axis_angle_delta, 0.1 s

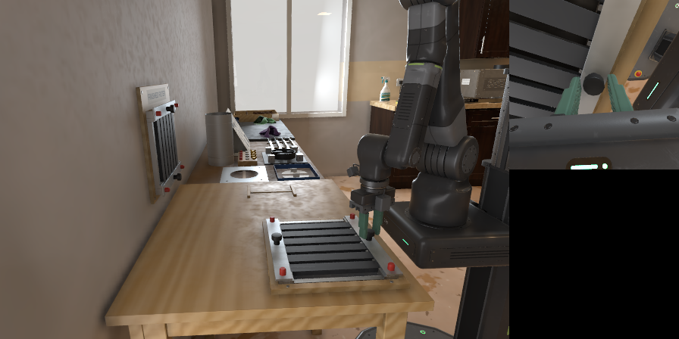R 275 61 52, 0 -1 -100, -91 -41 0, 35. Base. Camera 591 824 464, -2 -96 -29, -100 3 -3

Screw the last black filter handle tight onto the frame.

position: 0.0 0.0 0.1; rotation: 0.00 0.00 1.00 25.5
base: 0.0 0.0 0.0
